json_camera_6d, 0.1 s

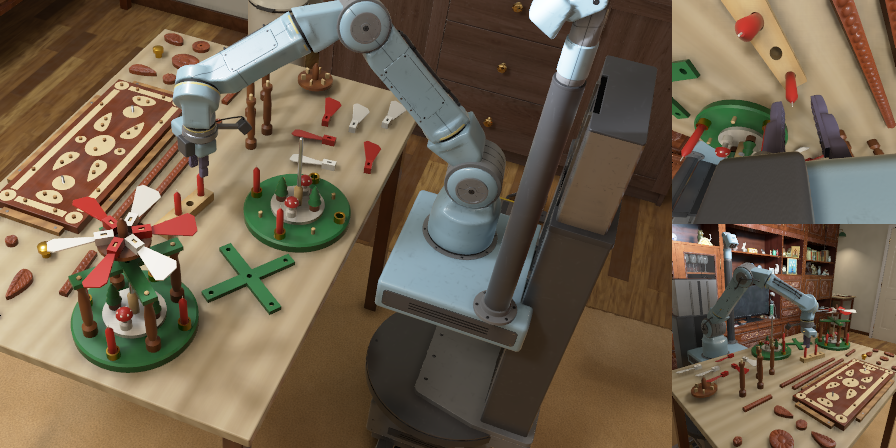R -270 -110 1629, -7 72 69, -63 -57 53, 27. Base. Camera 1163, 8 -72 -69
{"arm": {"position": [-0.270, -0.110, 1.629], "rotation": [-0.773, 0.396, -0.496, -0.631, -0.568, 0.528], "gripper": 0.027}, "base": [0.000, 0.000, 0.000]}

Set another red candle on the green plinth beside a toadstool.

{"arm": {"position": [-0.272, -0.094, 1.644], "rotation": [-0.773, 0.395, -0.496, -0.630, -0.568, 0.529], "gripper": 0.027}, "base": [0.000, 0.000, 0.000]}
